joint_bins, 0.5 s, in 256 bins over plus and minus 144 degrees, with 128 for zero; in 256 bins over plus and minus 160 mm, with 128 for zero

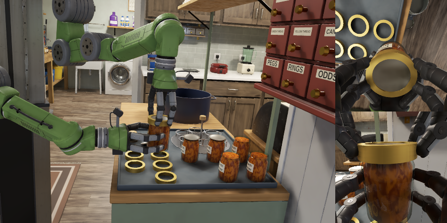R joints -41 5 45 23 128 -40 -21, 502 356 179, 33 95 -2, 95 -33 0, 61, tips 18 -41 146, 18 35 146, -18 35 146, -18 -41 147. L joints 18 -7 98 20 122 144 -92, 500 362 240, -3 -2 -100, 96 -28 -2, 55, tips 19 36 146, 18 -35 146, -18 -36 146, -18 37 146. Torso joints 811. Base. Camera 1179 -80 485, -79 55 -27, 55 83 7

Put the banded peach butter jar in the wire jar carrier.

128 127 128 129 128 129 127 93 128 128 128 128 128 128 128 128 128 128 128 128 128 128 128 128 128 128 128 82 128 128 128 128 128 129 128 128 128 128 128 128 128 128 128 128
